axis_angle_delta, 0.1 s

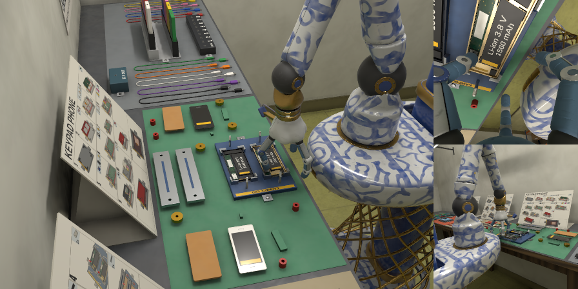R 290 27 37, -9 0 -100, -99 10 9, 97, tips 0 -55 146, 50 29 147, -50 29 147. Base. Camera 662 822 768, -18 -77 -62, -97 23 -1

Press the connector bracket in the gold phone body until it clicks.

position: -0.3 0.1 -0.4; rotation: 0.13 0.99 0.02 5.3; gripper: 10.5; thumb: 0.0 -1.1 0.2; index: 0.0 0.0 0.0; middle: 0.0 0.0 0.0
base: 0.0 0.0 0.0
